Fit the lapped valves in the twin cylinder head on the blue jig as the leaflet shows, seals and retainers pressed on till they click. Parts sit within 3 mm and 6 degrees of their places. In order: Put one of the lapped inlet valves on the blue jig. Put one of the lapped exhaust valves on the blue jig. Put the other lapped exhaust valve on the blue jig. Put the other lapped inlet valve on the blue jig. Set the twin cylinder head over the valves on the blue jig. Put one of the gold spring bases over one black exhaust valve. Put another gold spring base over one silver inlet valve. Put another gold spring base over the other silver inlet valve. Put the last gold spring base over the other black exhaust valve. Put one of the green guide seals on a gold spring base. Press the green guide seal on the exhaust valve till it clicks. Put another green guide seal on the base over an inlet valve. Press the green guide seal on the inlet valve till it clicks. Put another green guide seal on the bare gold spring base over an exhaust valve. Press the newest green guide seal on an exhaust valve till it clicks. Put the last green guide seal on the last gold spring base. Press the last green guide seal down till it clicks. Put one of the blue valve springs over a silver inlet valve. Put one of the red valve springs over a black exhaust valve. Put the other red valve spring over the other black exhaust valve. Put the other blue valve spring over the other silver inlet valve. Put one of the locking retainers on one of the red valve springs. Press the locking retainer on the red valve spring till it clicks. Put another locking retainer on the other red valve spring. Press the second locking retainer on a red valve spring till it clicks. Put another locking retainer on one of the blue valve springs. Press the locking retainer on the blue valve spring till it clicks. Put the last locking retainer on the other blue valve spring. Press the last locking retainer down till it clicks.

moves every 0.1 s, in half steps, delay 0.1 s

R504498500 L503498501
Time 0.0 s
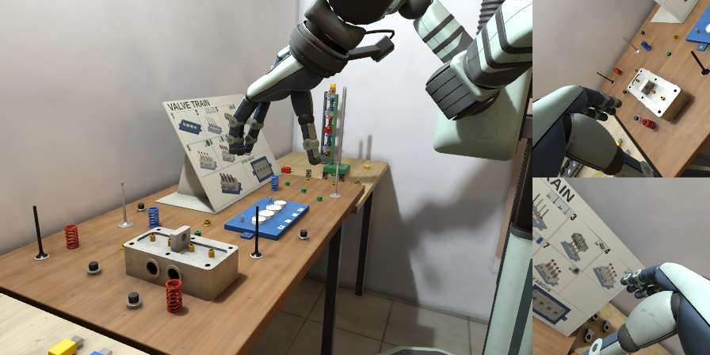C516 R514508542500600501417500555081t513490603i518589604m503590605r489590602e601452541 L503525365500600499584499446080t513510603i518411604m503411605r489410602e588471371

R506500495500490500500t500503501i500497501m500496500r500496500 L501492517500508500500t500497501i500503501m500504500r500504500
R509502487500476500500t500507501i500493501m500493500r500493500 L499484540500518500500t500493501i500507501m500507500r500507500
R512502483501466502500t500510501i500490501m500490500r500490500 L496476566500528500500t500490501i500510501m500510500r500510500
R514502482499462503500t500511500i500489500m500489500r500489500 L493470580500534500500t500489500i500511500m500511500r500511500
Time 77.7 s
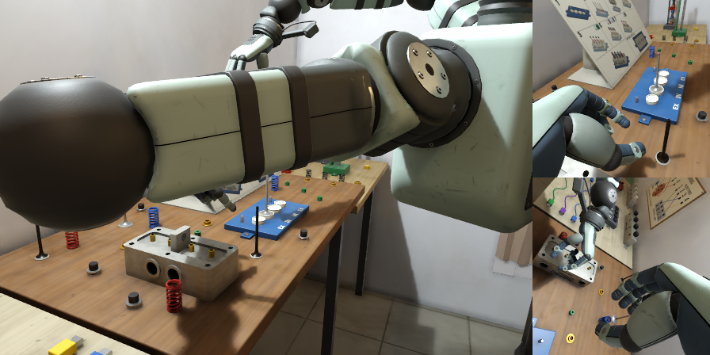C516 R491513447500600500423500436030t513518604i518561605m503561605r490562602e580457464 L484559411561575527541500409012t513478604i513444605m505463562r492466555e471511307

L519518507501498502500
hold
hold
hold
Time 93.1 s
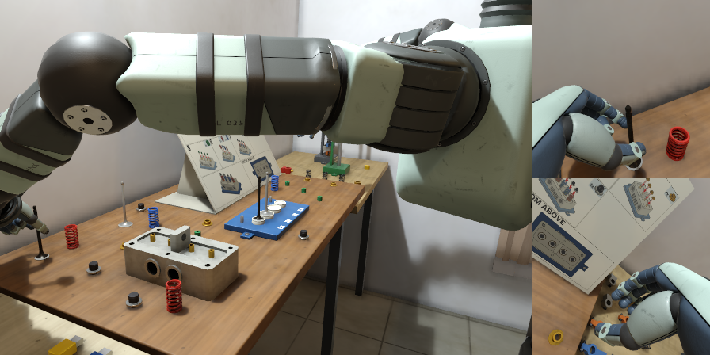C516 R531549551500600500422500562030t513518605i518561605m503561605r490561602e602480490 L395572411527575561591501459012t513478605i513443605m505464562r492466555e461504339

Lt500496500i500503500
Lt500494500i500505500
hold
Lt500495500i501505500
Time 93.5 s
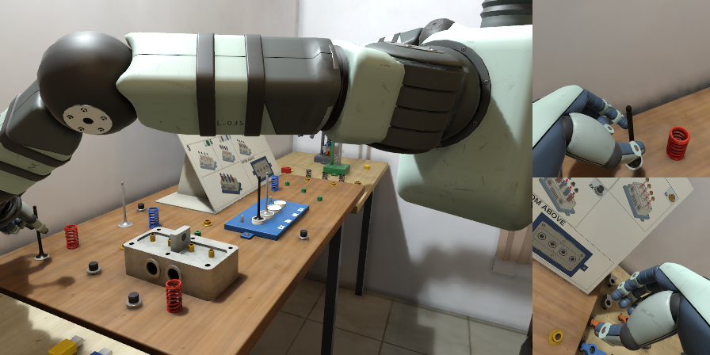C516 R531549551500600500422500562030t513518605i518561605m503561605r490561602e602480490 L395572410527575561591501459008t513476605i513446605m505464562r492466555e461504339

Lt500495500i501505500
Lt500495500i501505500
Lt500495500i500505500
Lt500495500i500505500
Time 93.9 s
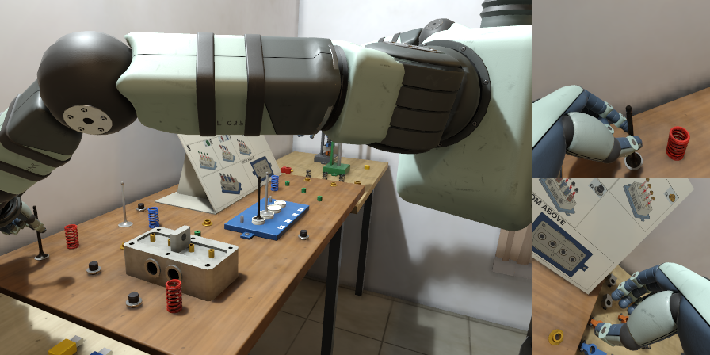C516 R531549551500600500422500562030t513518605i518561605m503561605r490561602e602480490 L395572410527575561591501459000t513470605i514451605m505464562r492466555e461504339

Lt500498500
Lt500497499i501503499m500500499
Lt500497498m500500498r500500499
Lr500500498
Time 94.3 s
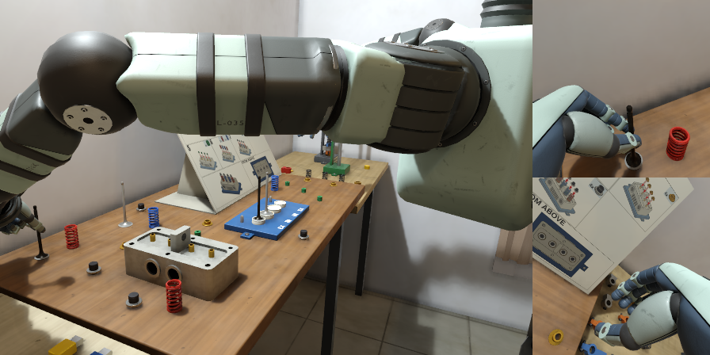C516 R531549551500600500422500562030t513518605i518561605m503561605r490561602e602480490 L395572410527575561591501459000t513468605i514454606m505464562r492466555e461504339

Li500502499m500500498
hold
hold
hold
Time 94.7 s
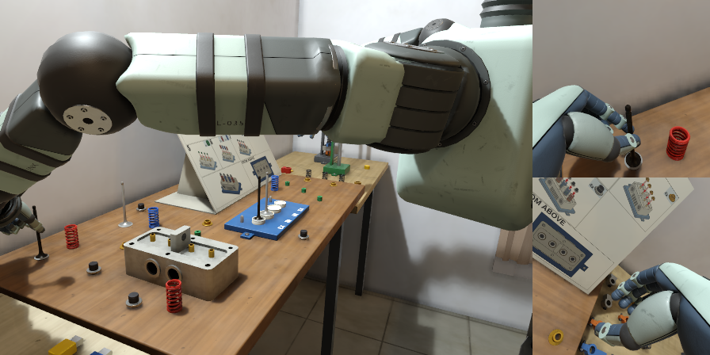C516 R531549551500600500422500562030t513518605i518561605m503561605r490561602e602480490 L395572410527575561591501459000t513468604i514453606m505464560r492466553e461504339

hold
L503496501
hold
L504496500
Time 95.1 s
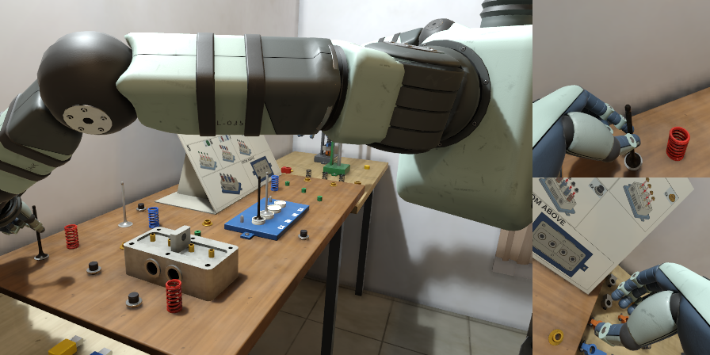C516 R531549551500600500422500562030t513518605i518561605m503561605r490561602e602480490 L395572411527575561591501459000t513468604i513453606m505464560r492466553e461504340

hold
hold
L502492499
L503488501
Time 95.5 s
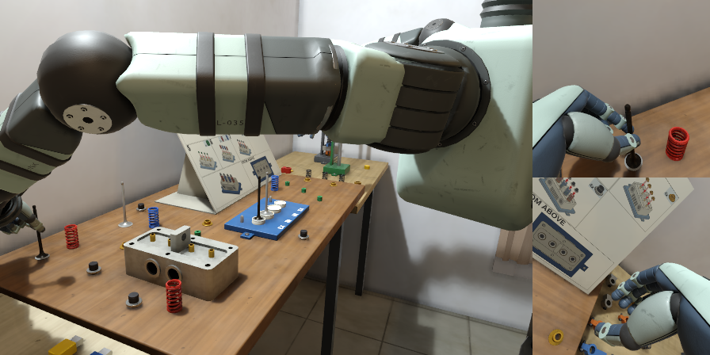C516 R531549551500600500422500562030t513518605i518561605m503561605r490561602e602480490 L395572410527575561591501459000t513468604i513453606m505464560r492466553e461504339

L505476502500502500500
L510462502499504498500
L517446508499508498500
L527434516499512498500
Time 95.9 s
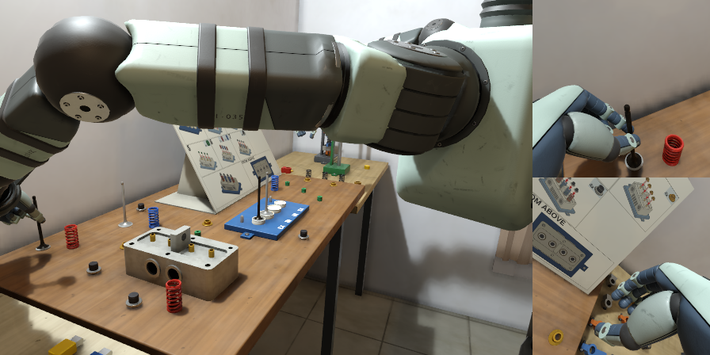C516 R531549551500600500422500562030t513518605i518561605m503561605r490561602e602480490 L396566411529575560590500457000t513468604i513453606m505464560r492466553e461501338

L543430526498516496500
L559432536497518495500
L572442546496520495500e506464499
L582456552496522497500e504472505
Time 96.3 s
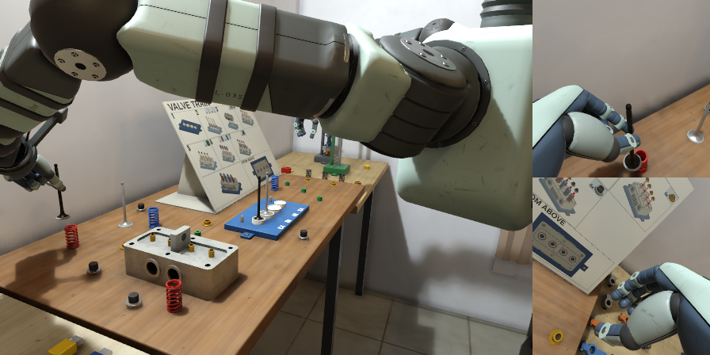C516 R531549551500600500422500562030t513518605i518561605m503561605r490561602e602480490 L406552417538575555585497447000t513468604i513453606m505464560r492466553e463492336

L588470556496520497500
L592482559496520495500
L592490560497518495500
L592496560498518496500
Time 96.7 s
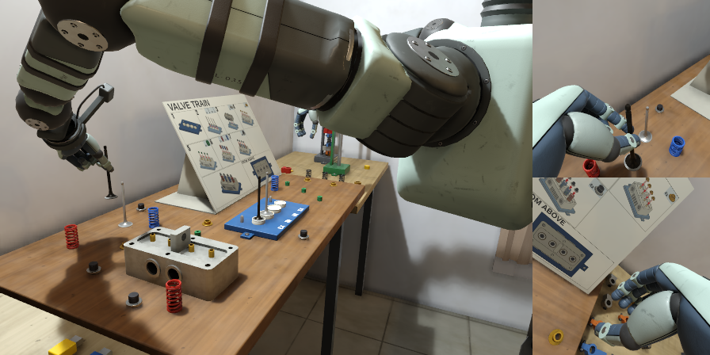C516 R531549551500600500422500562030t513518605i518561605m503561605r490561602e602480490 L425547429547575546575493435000t513468604i513453606m505464560r492466553e464486337

L593502558496516497500
L593506558496516497500
L593510558498516496500
L593512558498516496500
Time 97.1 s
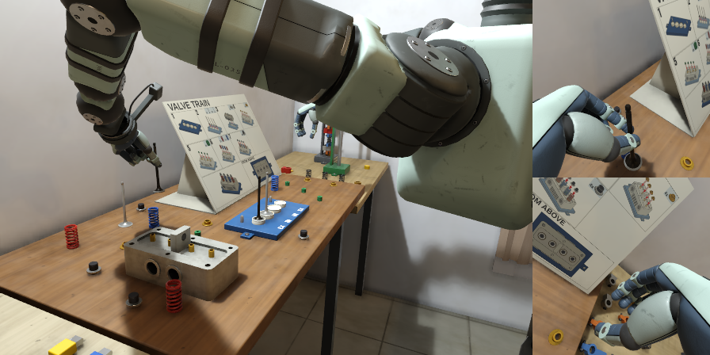C516 R531549551500600500422500562030t513518605i518561605m503561605r490561602e602480490 L445548442554575539567489426000t513468604i513453606m505464560r492466553e465482344

L592512559496514497500
L592514559496514497500
L592516559497514499500
L592516559497516499500
